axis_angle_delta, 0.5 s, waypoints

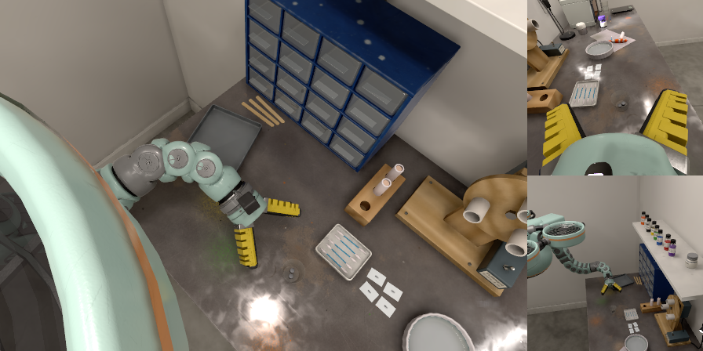R 303 -450 126, -61 -68 -42, -75 66 2, 87. Camera 171 -402 699, 42 -4 -91, -1 -100 4

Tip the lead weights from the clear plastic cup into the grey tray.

position: 0.0 0.0 -5.8; gripper: 8.7
